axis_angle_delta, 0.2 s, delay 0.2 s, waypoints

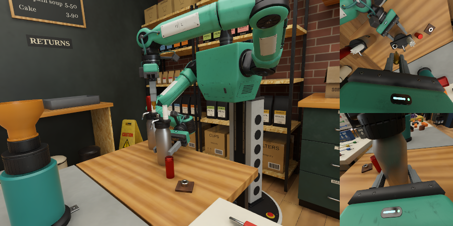R 595 181 53, 87 42 -25, 44 -90 0, 60. L 605 152 257, 1 0 -100, 51 86 0, 16. Base. Camera 908 788 323, -49 -85 -18, -86 51 -6

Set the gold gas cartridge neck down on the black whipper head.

right position: 0.0 0.0 0.0; rotation: -0.57 0.39 0.73 0.2; gripper: 4.8
left position: -0.4 -0.2 0.0; rotation: -0.30 0.16 0.94 0.7; gripper: 0.0
base: 0.0 0.0 0.0
